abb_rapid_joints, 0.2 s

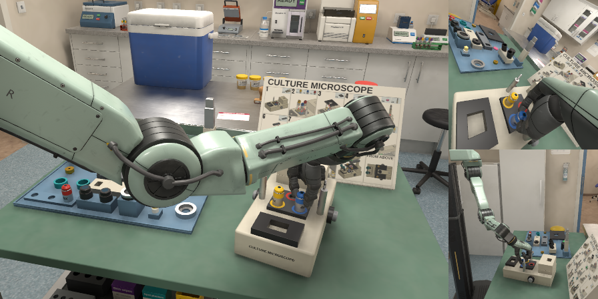R joints 70 43 56 38 -94 -81, 421 -559 118, 2 0 -100, 96 27 2, 6, tips 14 39 149, 25 75 150, 8 53 84, -13 51 74. Torso joints 743. Camera -233 -367 561, 89 -2 -45, -1 -100 3
MoveAbsJ [70.0,43.4,55.8,38.2,-94.1,-81.2], vmax, fine, tool0;
g_MoveTo 6.5;
Set_thumb [14.1,38.7,149.1];
Set_index [25.3,75.2,150.5];
Set_middle [7.9,53.4,84.4];
Set_ring [-13.5,50.5,73.8];
Set_torso [742.9];

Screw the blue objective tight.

MoveAbsJ [70.0,43.3,56.1,38.2,-94.2,-81.1], vmax, fine, tool0;
g_MoveTo 0.0;
Set_thumb [21.8,45.6,147.1];
Set_index [22.1,68.3,148.5];
Set_middle [7.9,53.3,83.6];
Set_ring [-13.4,50.5,73.1];
